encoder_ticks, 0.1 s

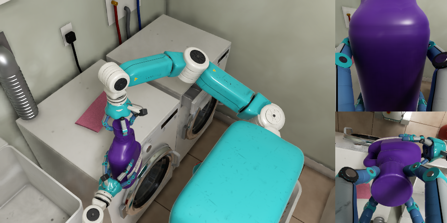R joints 112 22 -67 68 -71 104 -162, 432 26 1203, -2 0 -100, 55 83 -1, 50, tips 0 -31 123, 32 0 123, 0 33 123, -32 0 122. L joints 27 50 -43 115 -47 21 -123, 415 68 1021, 26 -96 1, -68 -18 71, 112, tips 0 60 125, 66 0 125, 0 -65 124, -66 0 124. Torso joints 479. Camera -22 452 1983, 35 -55 -76, -82 -57 4
3326,2294,1286,2823,1244,3228,201,50,0,-31,123,32,0,123,0,33,123,-32,0,122,2350,2613,1558,3361,1510,2282,645,112,0,60,125,66,0,125,0,-65,124,-66,0,124,479

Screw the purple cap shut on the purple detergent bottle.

3323,2295,1285,2829,1242,3225,204,36,0,-4,110,-5,1,103,0,-5,103,4,1,103,2337,2601,1573,3361,1517,2289,631,97,-1,32,125,31,7,127,-7,-21,123,-12,6,120,479
